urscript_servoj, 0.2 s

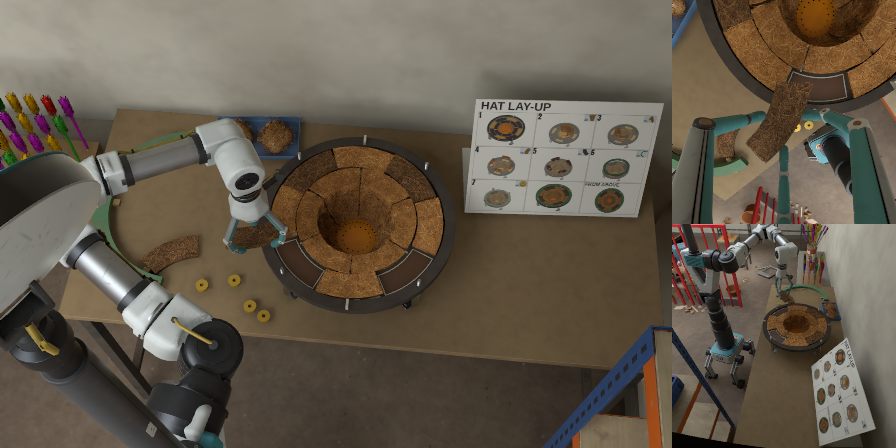R joints 110 14 84 124 -104 -84 102, 108 -543 195, 0 0 -100, -49 87 0, 62, tips 0 -38 199, 32 18 200, -33 19 199. Torso joints 311. Base. Camera -336 156 1748, 17 -44 -88, -95 -31 -2
servoj([1.9134, 0.2486, 1.4608, 2.1586, -1.8122, -1.4577, 1.7874])
rq_move(164)
set_thumb([0.000, -0.038, 0.199])
set_index([0.032, 0.018, 0.200])
set_middle([-0.033, 0.019, 0.199])
set_torso([0.311])
set_base([0.000, 0.000, 0.0000])

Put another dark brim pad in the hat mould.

servoj([1.8758, 0.3392, 1.4520, 2.1749, -1.7745, -1.4764, 2.1142])
rq_move(187)
set_thumb([0.000, -0.034, 0.199])
set_index([0.030, 0.017, 0.199])
set_middle([-0.028, 0.014, 0.198])
set_base([0.000, 0.000, -0.0001])
